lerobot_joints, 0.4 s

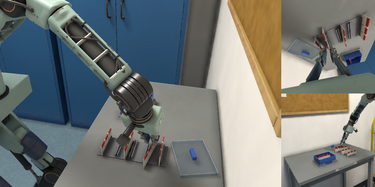R joints 18 48 -3 75 35 65 66, 629 -75 80, 12 47 -87, -97 24 -1, 14. Torso joints 321. Base. Camera 677 -672 608, -12 85 -52, 99 15 2
{"j1.pos": 18.0, "j2.pos": 48.3, "j3.pos": -3.4, "j4.pos": 75.3, "j5.pos": 35.3, "j6.pos": 64.6, "j7.pos": 65.6, "grip.pos": 10, "t1.pos": 321.1, "forward.pos": 0.0, "left.pos": 0.0, "turn_left.pos": 0.0}

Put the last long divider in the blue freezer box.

{"j1.pos": 17.9, "j2.pos": 49.2, "j3.pos": -3.2, "j4.pos": 75.5, "j5.pos": 35.5, "j6.pos": 63.5, "j7.pos": 65.1, "grip.pos": 10, "t1.pos": 321.1, "forward.pos": -0.1, "left.pos": 0.2, "turn_left.pos": 0.0}
